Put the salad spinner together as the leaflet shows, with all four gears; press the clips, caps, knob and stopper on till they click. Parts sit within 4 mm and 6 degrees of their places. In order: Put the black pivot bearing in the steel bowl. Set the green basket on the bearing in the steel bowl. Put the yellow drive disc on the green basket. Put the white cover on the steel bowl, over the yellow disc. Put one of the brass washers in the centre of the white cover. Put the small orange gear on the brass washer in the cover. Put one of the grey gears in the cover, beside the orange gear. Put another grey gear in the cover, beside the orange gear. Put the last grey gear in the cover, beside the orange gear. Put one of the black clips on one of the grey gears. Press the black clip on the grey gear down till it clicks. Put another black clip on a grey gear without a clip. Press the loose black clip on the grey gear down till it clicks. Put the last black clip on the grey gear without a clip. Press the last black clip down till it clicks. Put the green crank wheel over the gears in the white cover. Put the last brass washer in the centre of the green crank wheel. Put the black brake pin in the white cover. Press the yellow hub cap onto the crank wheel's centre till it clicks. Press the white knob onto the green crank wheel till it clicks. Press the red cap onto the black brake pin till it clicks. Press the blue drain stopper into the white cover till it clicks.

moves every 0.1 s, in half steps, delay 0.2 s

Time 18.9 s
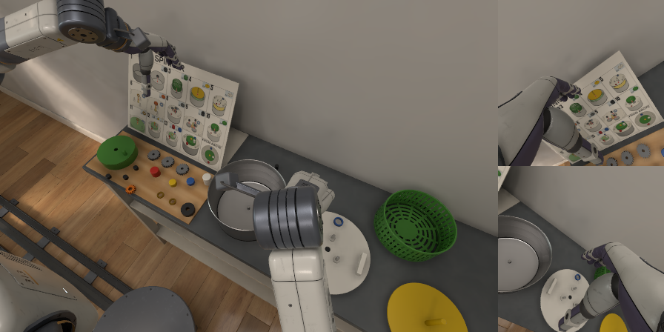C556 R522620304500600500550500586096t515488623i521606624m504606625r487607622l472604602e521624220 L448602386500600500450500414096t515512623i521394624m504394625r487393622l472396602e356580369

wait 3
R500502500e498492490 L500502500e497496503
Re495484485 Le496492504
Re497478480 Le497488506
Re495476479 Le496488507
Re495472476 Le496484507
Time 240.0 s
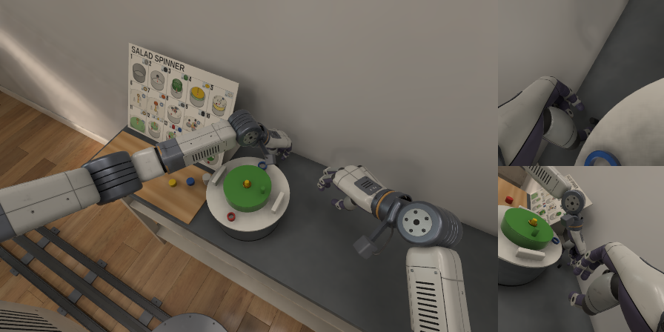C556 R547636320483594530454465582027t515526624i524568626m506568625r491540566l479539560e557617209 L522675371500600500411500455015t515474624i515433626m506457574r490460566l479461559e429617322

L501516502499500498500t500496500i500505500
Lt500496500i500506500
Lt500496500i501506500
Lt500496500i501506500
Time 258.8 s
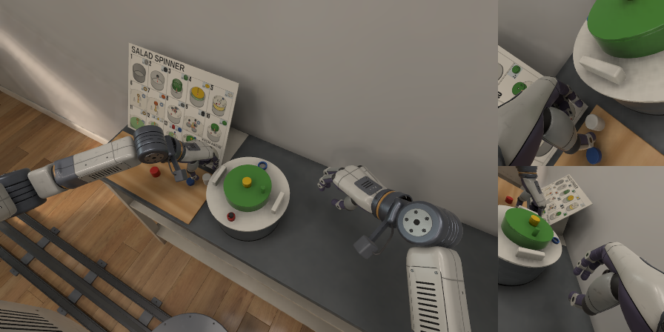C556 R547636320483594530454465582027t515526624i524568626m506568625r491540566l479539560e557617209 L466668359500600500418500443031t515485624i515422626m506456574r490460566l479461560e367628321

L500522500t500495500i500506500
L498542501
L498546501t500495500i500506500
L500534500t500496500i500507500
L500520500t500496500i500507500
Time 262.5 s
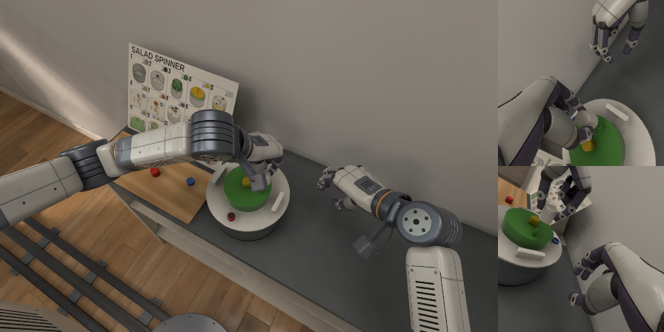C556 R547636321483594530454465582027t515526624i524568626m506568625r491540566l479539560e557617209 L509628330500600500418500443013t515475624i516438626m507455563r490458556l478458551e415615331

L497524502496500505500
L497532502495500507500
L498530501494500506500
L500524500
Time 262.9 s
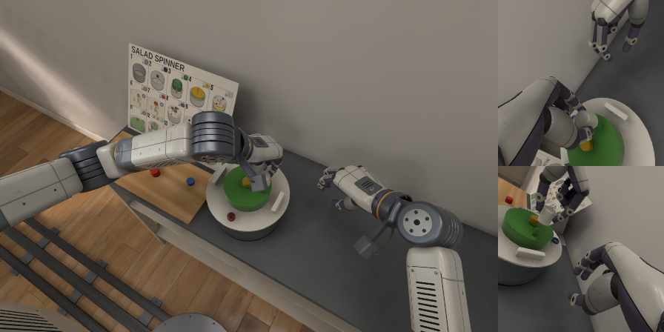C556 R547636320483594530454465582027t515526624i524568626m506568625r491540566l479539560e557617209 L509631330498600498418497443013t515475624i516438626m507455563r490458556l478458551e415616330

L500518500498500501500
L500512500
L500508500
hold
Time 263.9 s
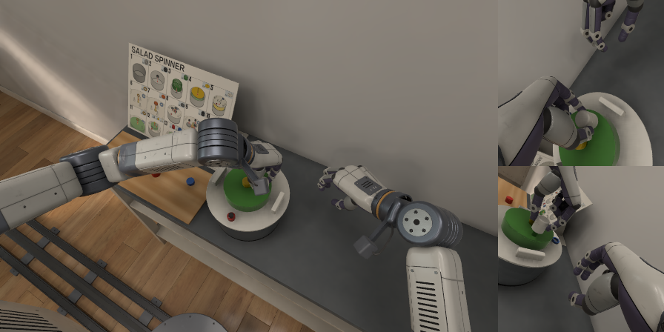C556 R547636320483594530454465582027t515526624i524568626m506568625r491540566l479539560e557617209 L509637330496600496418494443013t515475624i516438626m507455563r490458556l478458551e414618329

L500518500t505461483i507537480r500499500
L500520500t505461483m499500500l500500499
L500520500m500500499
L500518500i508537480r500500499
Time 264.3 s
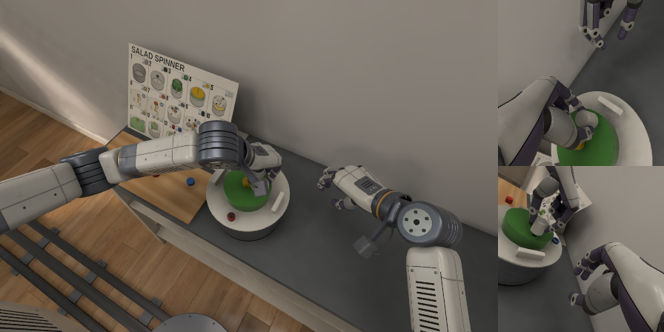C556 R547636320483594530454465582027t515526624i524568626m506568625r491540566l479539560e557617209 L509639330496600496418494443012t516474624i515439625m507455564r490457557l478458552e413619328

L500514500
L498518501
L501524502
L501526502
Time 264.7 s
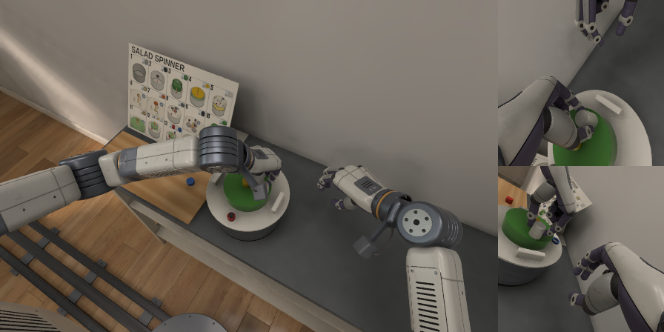C556 R547636320483594530454465582027t515526624i524568626m506568625r491540566l479539560e557617209 L509641330497600496418495443012t516473624i515439625m507455563r490457556l478458551e412620328

L500528500
L498528501
hold
hold
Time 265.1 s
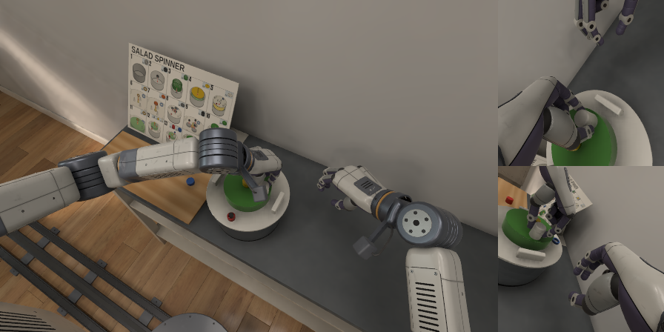C556 R547636320483594530454465581027t515526624i524568626m506568625r491540566l479539560e557617209 L509642330498600497418496443011t517473624i516440625m507455563r490457556l478458551e412621328

hold
L498530501
L498532501
hold
L498532501
hold
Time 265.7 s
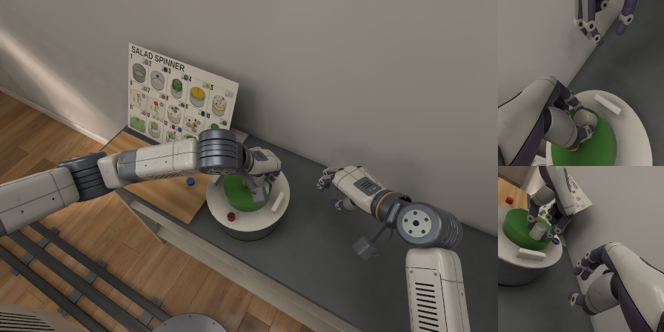C556 R547636320483594530453465581027t515526624i524568626m506568625r491540566l479539560e557617209 L509642330498600497418496443011t517473624i516439625m507455563r490457556l478458551e412621327

hold
hold
L500514500
L500502500
L500498500
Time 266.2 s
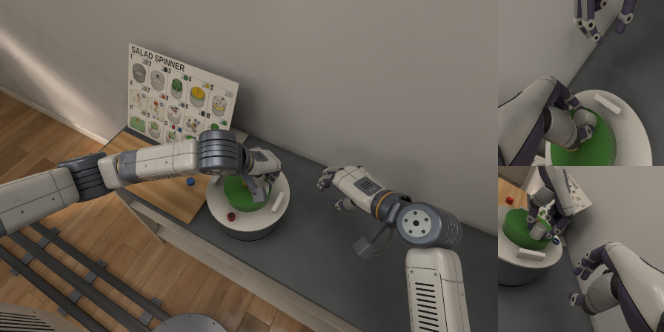C556 R547636320483594530454465581027t515526624i524568626m506568625r491540566l479539560e557617209 L509643330497600497418496443011t517473624i515439625m507455563r490457556l478458551e412621327

L500498500
L500496500
L500494500
L502492499
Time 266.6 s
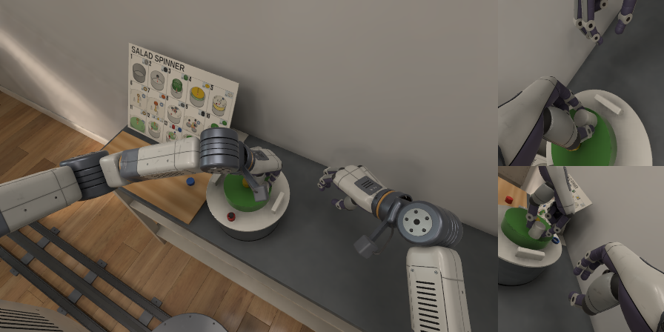C556 R547636320483594530454465582027t515526624i524568626m506568625r491540566l479539560e557617209 L509642330496600496418495443011t517473624i516439625m507455563r490457556l478458551e412621328

L502490499
hold
L500494500
hold
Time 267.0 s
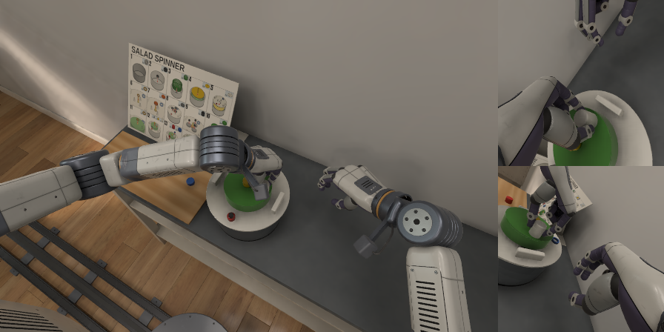C556 R547636321483594530454465582027t515526624i524568626m506568625r491540566l479539560e557617209 L509641330496600496418495443011t517473624i515439625m507455563r490457556l478458551e413620328

hold
hold
L499506498t501480494i504520492
L499514498t499500500i500501500
Lt500502500i499498500
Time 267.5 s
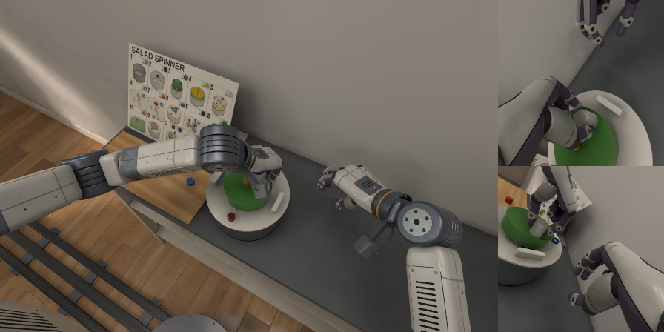C556 R547636321483594530454465582027t515526624i524568626m506568625r491540566l479539560e557617209 L509641330496600496418495443012t517474624i516439625m507455563r490457556l478458551e413620328

Lt500503500i498496500
Lt500504500i499491500m500500502r500501502l500501501
Lt499503500i500492500m500503504r500503503l501503503
Lt499500500i500495500m500500505r500502506l500501504
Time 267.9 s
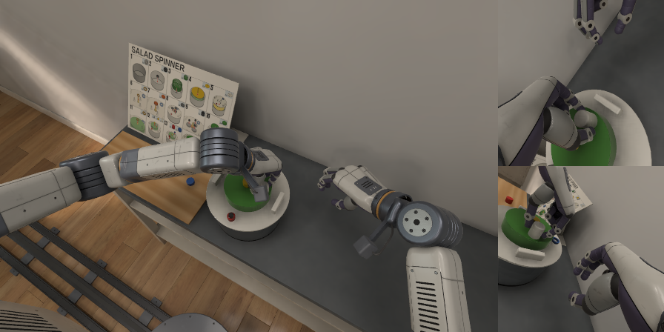C556 R547636320483594530454465582027t515526624i524568626m506568625r491540566l479539560e557617209 L509642330496600496418495443018t517478625i515434625m507455563r490457556l478458551e413621327

L500492500t499507500i500490500m499500506r500501504l501501503
L500476500m499500506l501501505
L485462506m500500505r500500502l501501504e496480516
L459456517m500500503r500500502l500500504
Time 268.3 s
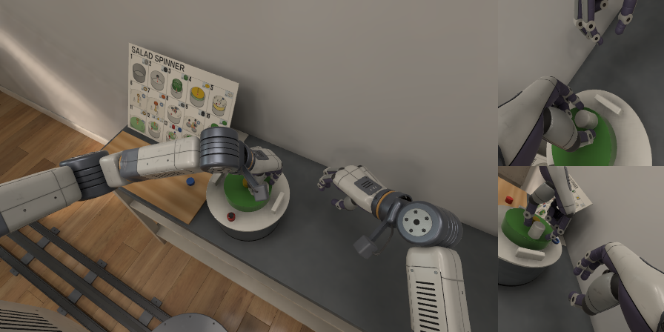C556 R547636320483594530454465582027t515526624i524568626m506568625r491540566l479539560e557617209 L509640330496600496418495443029t516484625i515423626m506456571r490460562l479461556e413620328

L430464531m500500502r500500502l500500502
L408476540502500499500r500500502
L396490544r500500502
L393502546r500500502
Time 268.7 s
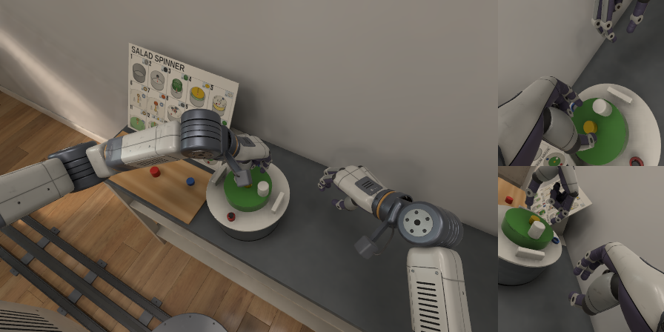C556 R547636320483594530454465582027t515526624i524568626m506568625r491540566l479539560e557617209 L497633335497600497418495443033t516486625i515421625m506457574r490460564l478461559e403618332

L395516547500500500500
L399530545502500499500
L401540541
L403548540
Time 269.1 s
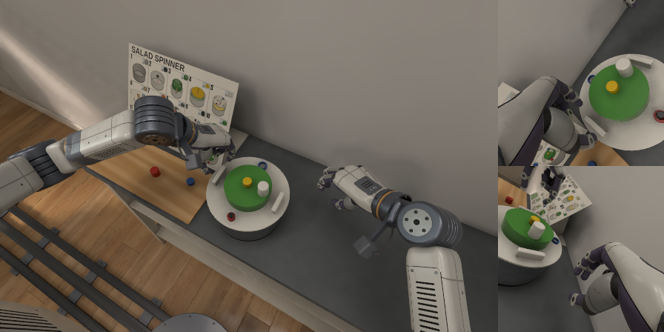C556 R547636320483594530454465582027t515526624i524568626m506568625r491540566l479539560e557617209 L476636345497600498418497443033t516486625i515421625m506457574r490460566l479461560e380618333

L404552542501500497500
L406552541e390476469
L405552539
L404552542502500499500
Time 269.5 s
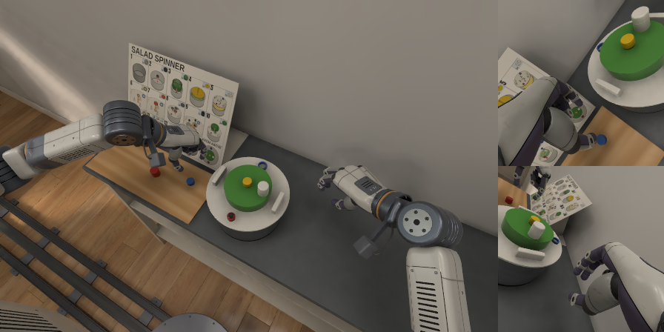C556 R547636320483594530454465582027t515526624i524568626m506568625r491540566l479539560e557617209 L456646353499600498418498443033t516486625i515421625m506457574r490460566l479461560e357616327

L406554541
L406552541502500499500
L406554541
L406556541502500499500
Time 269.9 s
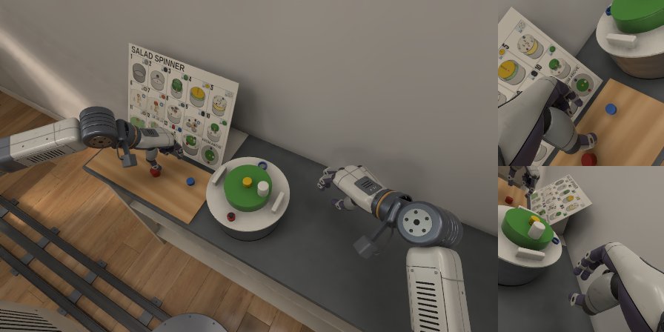C556 R547636320483594530454465582027t515526624i524568626m506568625r491540566l479539560e557617209 L435658362499600499418499443033t516486625i515421625m506457574r490460566l479461560e339608320

L426556532
L457554518
L485540506
L498522501
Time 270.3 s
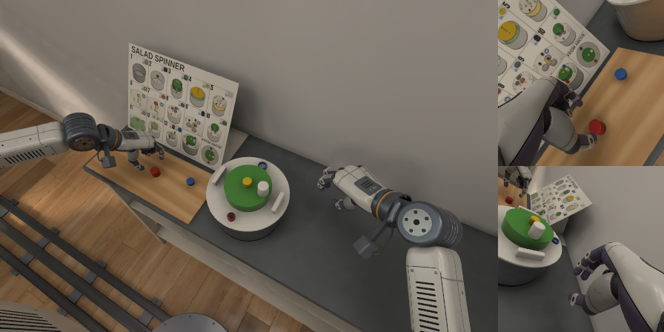C556 R547636320483594530454465582027t515526624i524568626m506568625r491540566l479539560e557617209 L422667368500600500418500443033t516486625i515421625m506457574r490460566l479461560e331603316

hold
hold
hold
L500520500t499495500i500505500
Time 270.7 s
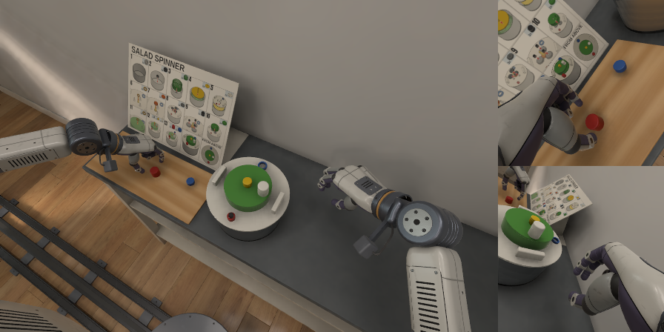C556 R547636320483594530454465582027t515526624i524568626m506568625r491540566l479539560e557617209 L422670368500600500418500443033t516486625i515421625m506457574r490460566l479461560e332604316

L500538500
L499544498t500495500i500505500
L500532500t500495500i500506500
L500518500t500496500i500506500
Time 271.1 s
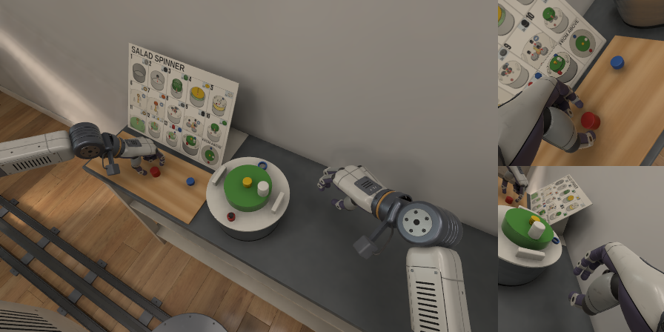C556 R547636320483594530454465582027t515526624i524568626m506568625r491540566l479539560e557617209 L422676368500600500418500443026t515482625i515425626m506457574r490460566l479461560e333606315

Lt500496500i500506500
Lt500495500i500506500
Lt500495500i500506500
Lt500495500i500506500
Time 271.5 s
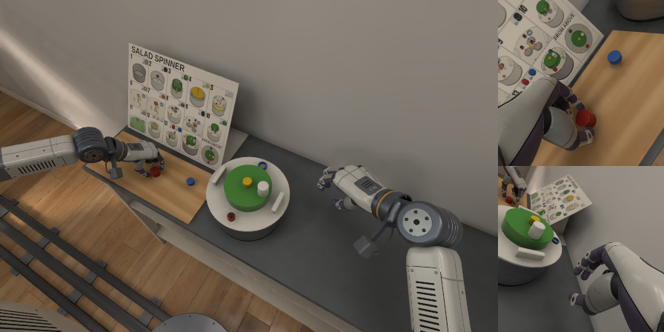C556 R547636320483594530454465582027t515526624i524568626m506568625r491540566l479539560e557617209 L422678368500600500418500443017t515477625i515432626m506457574r490460566l479461560e333608315

Lt500498499i500503499
Lt500493498i501507498m500500499r500500499l500500499
Lt501488497i502512496m500500497r500500497l501500497
Lt501485496i502514495
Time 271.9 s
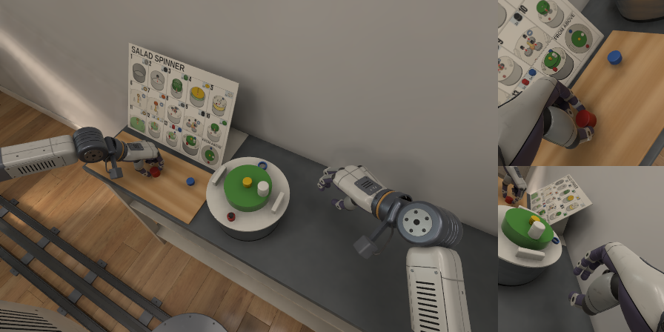C556 R547636320483594530454465582027t515526624i524568626m506568625r491540566l479539560e557617209 L422678368500600500418500443014t515475624i515435626m506457574r490460566l478461559e333608315

Li502514496m500500497r500500497l501499497
Lt501485496m500500497r500500497l501499497
L500492500m500500497
L500480500m500500497r500500497l500500498
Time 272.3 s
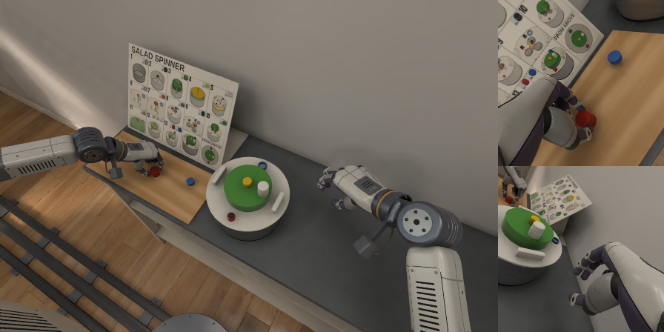C556 R547636320483594530454465582027t515526624i524568626m506568625r491540566l479539560e557617209 L422678368500600500418500443013t515474624i515436625m506456570r490460562l479460555e333608315

L513464490500502500500
L535454473500508500500m500500497r500499497l500500498
L559448454500516500500
L575448442499520498500m500500497r500499498l500499498
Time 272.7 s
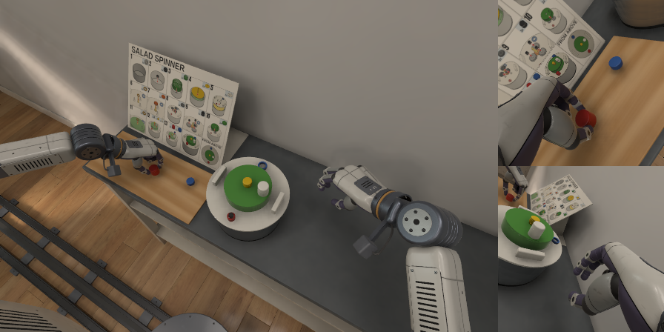C556 R547636320483594530454465582027t515526624i524568626m506568625r491540566l479539560e557617209 L425672365500600500417500445013t515473624i515436625m506456567r490460559l479460553e333606316

L583450436499522498500
L585450435500522500500
L583452436500522500500m500499499r499499499l500499499
L583452436500522500500
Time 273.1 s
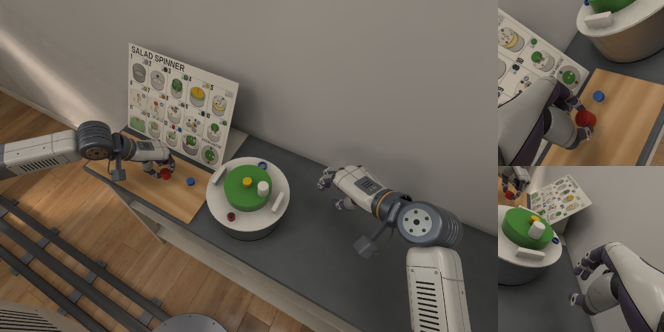C556 R547636320483594530454466582027t515526624i524568626m506568625r491540566l479539560e557617209 L441662353500600500410500457013t515473624i515436625m506456564r490459557l478459551e340610319

L583452436500522500500
L585450435498522501500
L583450436498522501500
L583452436500522500500
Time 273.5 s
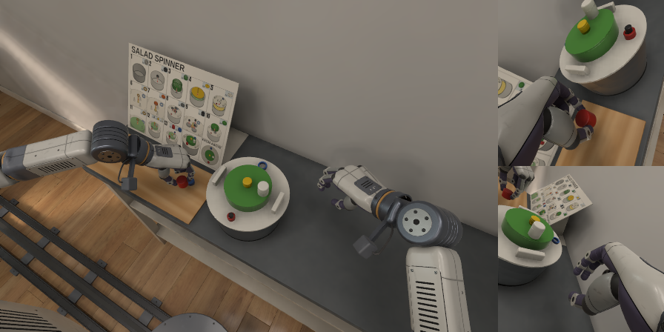C556 R547636320483594530454466582027t515526624i524568626m506568625r491540566l479539560e557617209 L457652340500600500404500472013t515473624i515436625m506455563r490458556l478459551e353617324

L584452433499522498500
L583450436499522498500
L581450437500522500500
L583452436500522500500
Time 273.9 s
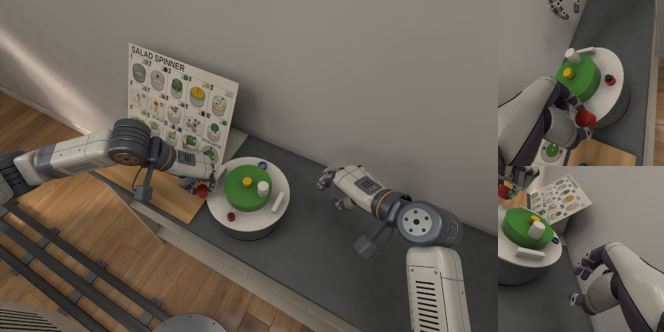C556 R547636320483594530454466582027t515526624i524568626m506568625r491540566l479539560e557617209 L474642327500600500401500487013t515473624i515436625m506455563r490458556l478459551e372620329

L570470445500518500500
L544504465500512500500
L519520484
L504516495499502498500
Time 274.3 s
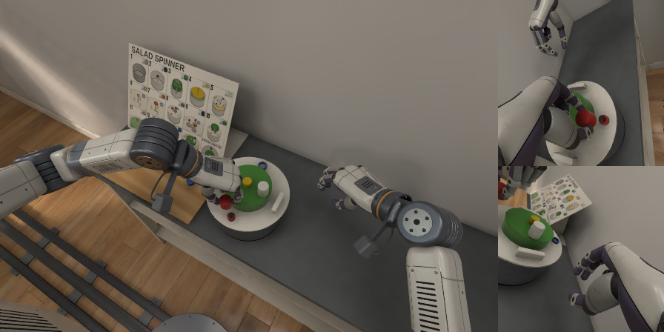C556 R547637320483594530454465582027t515526624i524568626m506568625r491540566l479539560e557617209 L488636316500600500400500499013t515473624i515436625m506455563r490458556l478459551e389621331

hold
hold
hold
L500512500
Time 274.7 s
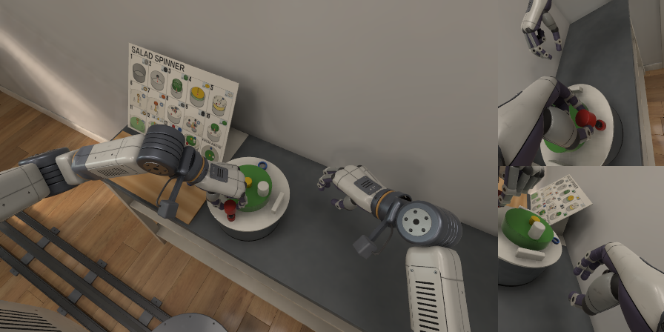C556 R547636321483594530454465582027t515526624i524568626m506568625r491540566l479539560e557617209 L488638316501600500400501500013t515473624i515436625m506455563r490458556l478459551e390622331

L497526499
L495540499501500497500e482510492
L496542498
L497534499
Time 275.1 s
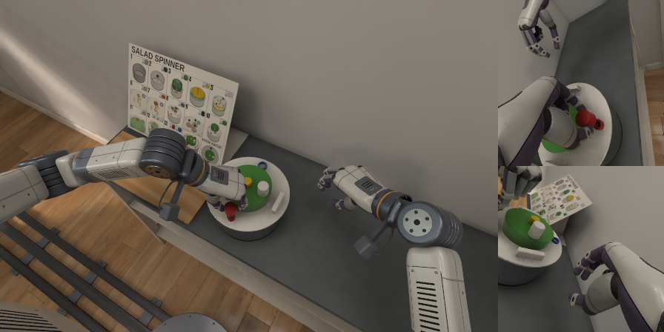C556 R547636320483594530454465582027t515526624i524568626m506568625r491540566l479539560e557617209 L488643316501600500400501500013t515473624i515436625m506455563r490458556l478459551e388623330

L500522500
L500516500
L500512500
hold
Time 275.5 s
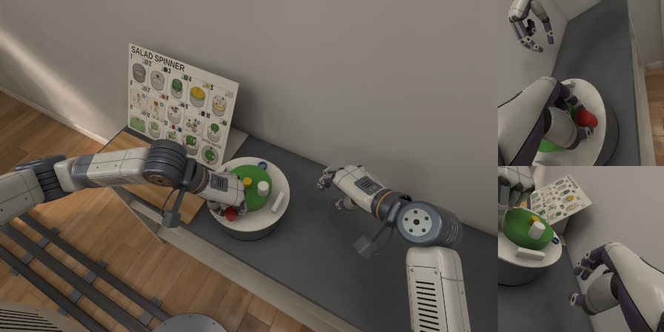C556 R547636320483594530454465582027t515526624i524568626m506568625r491540566l479539560e557617209 L488649315502600500400502500013t515473624i515436625m506455563r490458556l478459551e385625328

hold
hold
L500502500t502477493i504524491r500499500l500500501
L500506500t504465486i507535483
